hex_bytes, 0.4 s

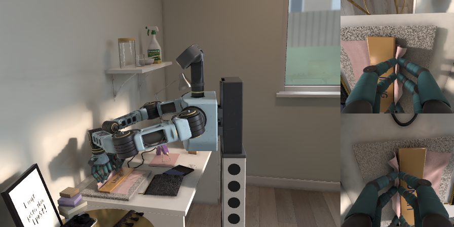R -311 635 1526, 7 100 -2, 94 -8 -34, 0, tips 18 -6 132, 19 9 132, -19 8 132, -19 -7 132. L -356 636 1388, 7 100 -2, -96 7 28, 0, tips 19 8 132, 19 -8 132, -19 -8 132, -19 7 132. Base. Camera 693, -1 23 97, 100 4 0

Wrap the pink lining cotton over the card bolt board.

8178C587072881379AFFF8008008008008008008008008008008008008017428578D5801832FFF800800800800800800800800800800800800800800800
